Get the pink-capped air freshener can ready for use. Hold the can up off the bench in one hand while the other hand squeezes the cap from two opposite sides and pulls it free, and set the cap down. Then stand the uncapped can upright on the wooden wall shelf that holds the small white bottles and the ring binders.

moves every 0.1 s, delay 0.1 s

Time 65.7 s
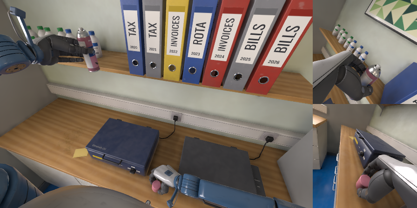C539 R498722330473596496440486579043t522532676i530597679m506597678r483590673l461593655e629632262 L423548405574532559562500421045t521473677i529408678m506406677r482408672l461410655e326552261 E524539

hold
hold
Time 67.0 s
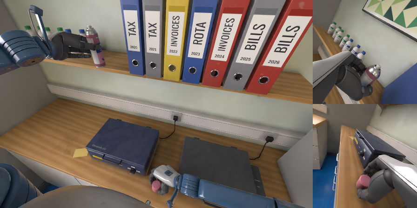C539 R498722330473596496440486579048t522530676i530599679m505599678r483592673l461595655e629632262 L428549419575532558561500421045t521473677i529408678m506406677r482408672l461410655e328552277 E524539

R501491498t500493500i499511499m500510499r500513500l500513500 L511497532
R500482499t500492500i500510499m500511499r500514500l500516500 L511497530
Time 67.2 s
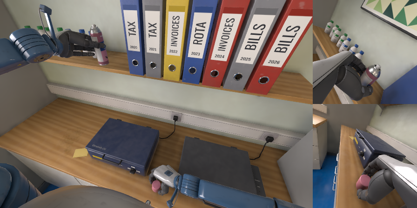C539 R498722329473596496440486579055t521527676i530604679m505603678r483596673l461600655e629632262 L431549428575532558561500421045t521473677i529408678m506406677r482408672l461410655e331552289 E524539

R500472499t500492500i500509499m500510500r500515500l501513500 L510499526
R500466498t500493500i500507500m500508500r500513500l501509500 L509501523
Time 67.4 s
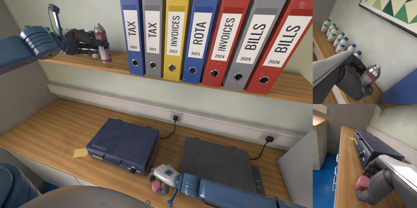C539 R498717329473596497440486579067t521522676i530611678m505611677r483606673l461611655e631630262 L433549435575532558561500421045t521473677i529408678m506406677r482408672l461410655e333553295 E524539

R500463498m500504500l500507500 L507503519
R500463499t500498500 L506505515
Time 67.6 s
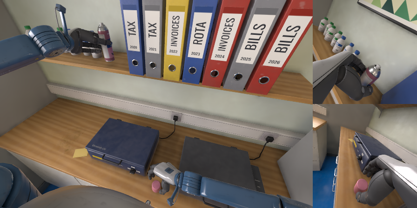C539 R498712329473596497440486579075t521518676i530614678m505615678r482613673l461615655e632628262 L434549439575532558561500421045t521473677i529408678m506406677r482408672l461410655e333553297 E524539

R500468498 L504508511500500500500
R500472498 L503509508
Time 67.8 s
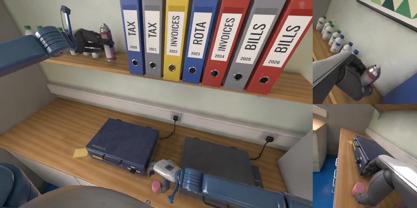C539 R498704329473596497440486579078t521516676i530616678m505616678r482617673l461619655e634625264 L436551443575532558561500421045t521473677i529408678m506406677r482408672l461410655e335553301 E524539

R500479498 L502507504
R501484499 L503505501
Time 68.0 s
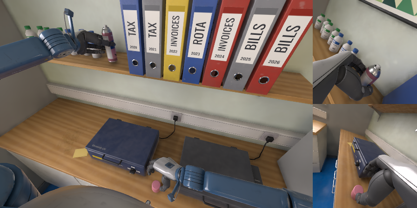C539 R498697329473596497440486579079t521516676i530616678m505616678r482617673l461620655e635622266 L436554446575532558561500421045t521473677i529408678m506406677r482408672l461410655e336554303 E524539

R501491499 L502502499
hold
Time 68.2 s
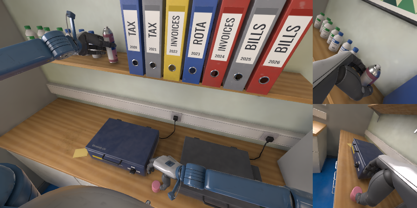C539 R498695329473596497440486579079t521516676i530616678m505616678r482617673l461620655e636620266 L437555446575532558561500421045t521473677i529408678m506406677r482408672l461410655e336554303 E524539

R500499498
hold
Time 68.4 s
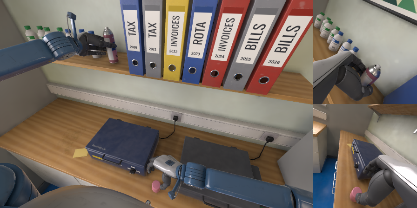C539 R498695329473596496440486579079t521516676i530616678m505616678r482617673l461620655e636620266 L437555446575532558561500421045t521473677i529408678m506406677r482408672l461410655e336554303 E524539

L500498498
hold
hold
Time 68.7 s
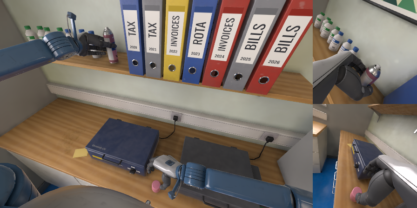C539 R498695329473596496440486579079t521516676i530616678m505616678r482617673l461620655e636620266 L436555446575532558561500421045t521473677i529408678m506406677r482408672l461410655e336554303 E524539

L500497498
hold
hold
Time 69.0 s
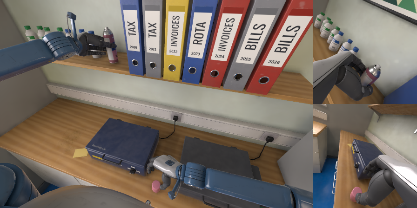C539 R498695329473596496440486579079t521516676i530616678m505616678r482617673l461620655e636620266 L436555446575532558561500421045t521473677i529408678m506406677r482408672l461410655e336554303 E524539

L501498497
hold
L501499497
L501502498
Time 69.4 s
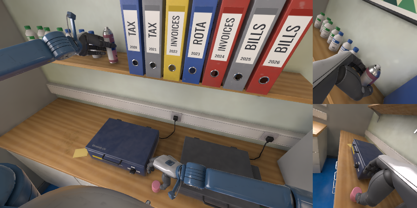C539 R498695329473596496440486579079t521516676i530616678m505616678r482617673l461620655e636620266 L436555446575532558561500421045t521473677i529408678m506406677r482408672l461410655e336554303 E524539

L501504498
L501504498
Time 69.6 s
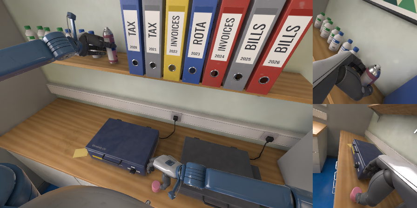C539 R498695329473596496440486579079t521516676i530616678m505616678r482617673l461620655e636620266 L436556446575532558561500421045t521473677i529408678m506406677r482408672l461410655e336554303 E524539

L500503497
L501498498
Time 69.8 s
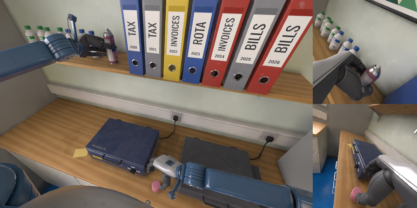C539 R498695329473596496440486579079t521516676i530616678m505616678r482617673l461620655e636620266 L436557446575532558561500421045t521473677i530408678m506406677r482408672l461410655e336554303 E524539

hold
L501498498
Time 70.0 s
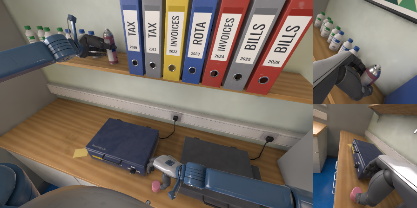C539 R498695329473596496440486579079t521516676i530616678m505616678r482617673l461620655e636620267 L436557446575532558561500421045t521473677i530408678m506406677r482408672l461410655e336554303 E524539

hold
hold
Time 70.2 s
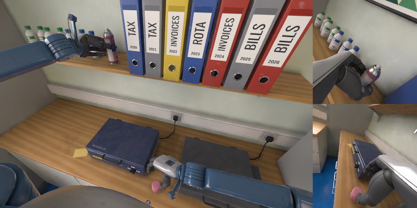C539 R498695329473596496440486579079t521516676i530616678m505616678r482617673l461620655e636620267 L436557446575532558561500421045t521473677i530408678m506406677r482408672l461410655e336554303 E524539

hold
Lt500466492i499518495r501505499
Lt500484497i500508498m500505498r500502499
Lt500501500i501500500m500500501r499500500
Li500499500m500499500r500499500l500499500
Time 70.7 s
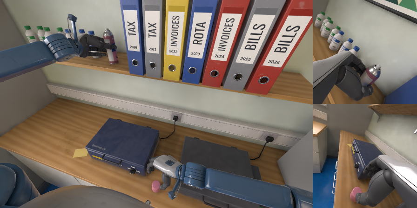C539 R498695329473596496440486579079t521516676i530616678m505616678r482617673l461620655e636620267 L436557446575532558561500421045t521473677i529407678m506406677r482407672l461410655e336554303 E524539

hold
Lt500499500i499499500m500499500r500499500l500498500
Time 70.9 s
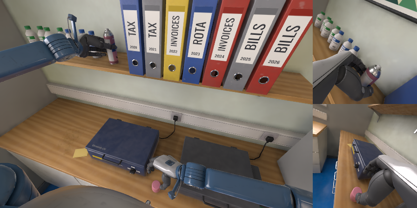C539 R498695329473596496440486579079t521516676i530616678m505616678r482617673l461620655e636620266 L436557446575532558561500421049t521476677i530406679m506405678r482407672l461409655e336554303 E524539

Lt500501500i500498500m500498500r500498500l500497500
Lt500503500i500493500m500493500r500493500l500493500
Lt500505499i500488499m500489500r500487500l500487500
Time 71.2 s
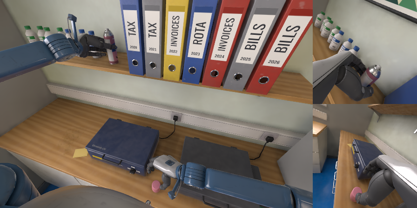C539 R498695329473596496440486579079t521516676i530616678m505616678r482617673l461620655e636620266 L436557446575532558561500421051t521477677i529405679m506403678r482405673l461407655e336554303 E524539

Lt500506499i500486499m500488500r500486500l500484500
Lt500502500r500490500l500485500
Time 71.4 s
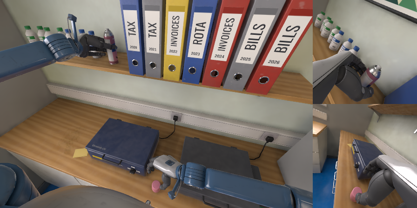C539 R498695329473596496440486579079t521516676i530616678m505616678r482617673l461620655e636620267 L436557446575532558561500421059t521479677i529399678m506398678r482399673l461401655e336554303 E524539

Lt500499500
Lt500497500
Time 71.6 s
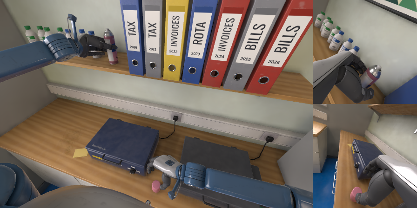C539 R498695329473596496440486579079t521516676i530616678m505616678r482617673l461620655e636620266 L436557446575532558561500421070t521482676i529390678m506390678r482390673l461388655e336554303 E524539

L498498496t500501500i500497500m500496500r500496500l500495500
L494497493t500505500i500493500m500493500r500493500l500493500
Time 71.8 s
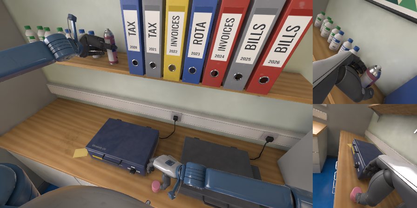C539 R498695329473596496440486579079t521516676i530616678m505616678r482617673l461620655e636620266 L436557446575532558561500421069t521480676i530389678m506390678r482389673l461386655e336554303 E524539

L489496488t500509500i500490500m500490500r500490500l501494500
L485495484t500511500i500489500m500489500r500489500l501493500
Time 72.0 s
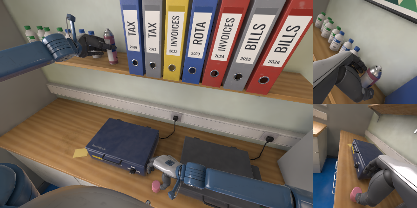C539 R498695329473596496440486579079t521516676i530616678m505616678r482617673l461620655e636620266 L434557445575532558561500421077t521483676i530384678m506385678r482384673l461381655e334553300 E524539

L480494481i500492500m500492500r500492500l500492499
L476494479m500495500
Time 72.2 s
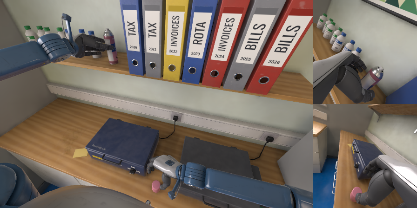C539 R498695329473596496440486579079t521516676i530616678m505616678r482617673l461620655e636620266 L432556443575532558561500421088t521488676i530379678m506379678r482379673l461378655e333553298 E524539

L474494477r500498500l500498500
L473494477l500499500
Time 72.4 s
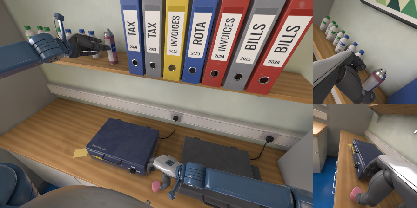C539 R498695329473596496440486579079t521516676i530616678m505616678r482617673l461620655e636620266 L427555439575532558562500421095t521492676i530375678m506375678r482375673l461373655e331551292 E524539

L475493478
L478494480
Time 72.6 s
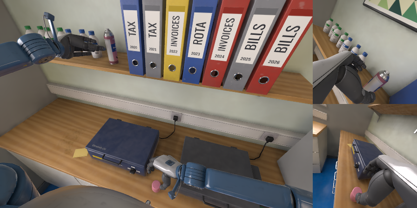C539 R498695329473596496440486579079t521516676i530616678m505616678r482617673l461620655e636620267 L421554435575532558562500421096t521493676i530375678m506375678r482374673l461372655e330550284 E524539

L482495483
L485496486e497497482
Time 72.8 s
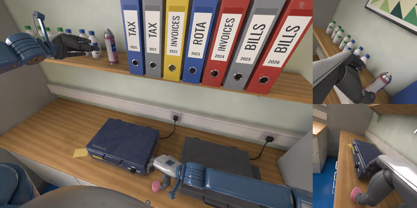C539 R498695329473596496440486579079t521516676i530616678m505616678r482617673l461620655e636620267 L415553430575532558562500421097t521493676i530375678m506375678r482374673l461372655e328547275 E524539

L488496488e498500487
L491497490e499499491
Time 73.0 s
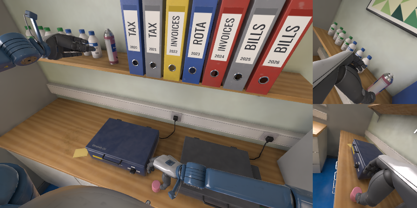C539 R498695330473596496440486579079t521516676i530616678m505616678r482617673l461620655e636620267 L412552428575532558561500421097t521493676i530375678m506375678r482374673l461372655e327547272 E524539

L495497493
hold
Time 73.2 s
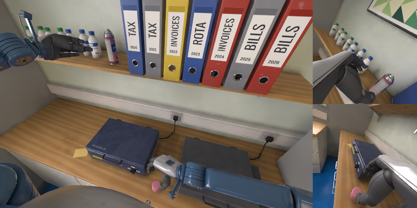C539 R498695330473596496440486579079t521516676i530616678m505616678r482617673l461620655e636620267 L410552426575532558561500421097t521493676i530375678m506375678r482374673l461372655e327547270 E524539

hold
L501498498
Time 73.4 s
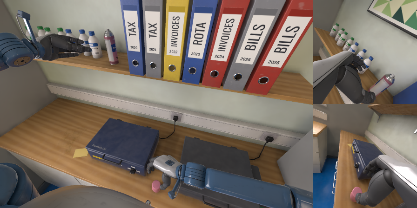C539 R498695329473596496440486579079t521516676i530616678m505616678r482617673l461620655e636620267 L410552426575532558561500421097t521493676i530375678m506375678r482374673l461372655e327547270 E524539

hold
L500498498
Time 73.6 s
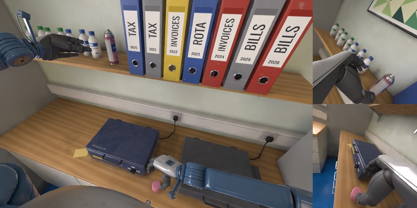C539 R498695329473596496440486579079t521516676i530616678m505616678r482617673l461620655e636620267 L410552426575532558561500421097t521493676i530375678m506375678r482374673l461372655e327547270 E524539

hold
hold
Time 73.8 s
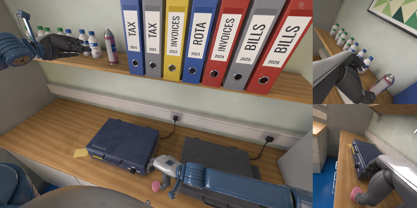C539 R498695329473596496440486579079t521516676i530616678m505616678r482617673l461620655e636620267 L410552426575532558561500421097t521493676i530375678m506375678r482374673l461372655e327547270 E524539

hold
hold
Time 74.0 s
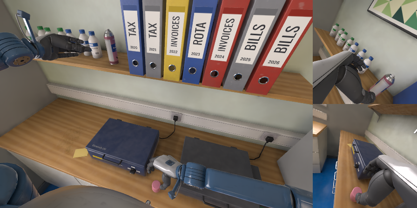C539 R498695329473596496440486579079t521516676i530616678m505616678r482617673l461620655e636620267 L410552426575532558561500421097t521493676i530375678m506375678r482374673l461372655e327547270 E524539

hold
hold
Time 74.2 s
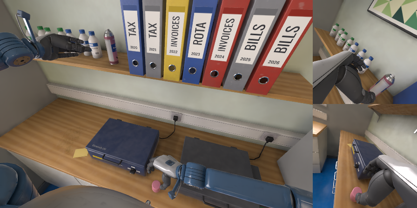C539 R498695329473596496440486579079t521516676i530616678m505616678r482617673l461620655e636620267 L410552426575532558561500421097t521493676i530375678m506375678r482374673l461372655e327547270 E524539

done
